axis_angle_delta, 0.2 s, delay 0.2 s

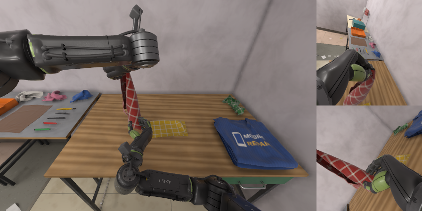R 490 98 1042, 87 50 1, 50 -87 0, 26, tips 15 26 124, 21 67 126, 4 68 126, -12 67 122, -28 70 109. L 578 145 1251, 85 3 -53, 4 -100 0, 0, tips 13 -47 123, 22 -49 125, 4 -47 125, -13 -47 122, -27 -49 109. Base. Head 0 36. Camera 111 1 1405, 81 0 -59, 0 -100 0

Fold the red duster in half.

right position: 0.4 0.4 0.0; gripper: 2.6; thumb: 0.0 0.0 0.0; index: 0.0 0.1 0.0; middle: 0.0 0.0 0.0; ring: 0.0 0.0 0.0; little: 0.0 0.0 0.0
left position: 0.0 0.0 0.0; rotation: 0.46 -0.88 0.08 0.1; thumb: 0.8 -3.4 -2.2; index: -0.4 2.4 -1.3; middle: 0.1 1.1 -0.7; ring: 0.0 0.0 0.0; little: 0.0 0.0 0.0
base: 0.0 0.0 0.0
head: 0.0 0.1
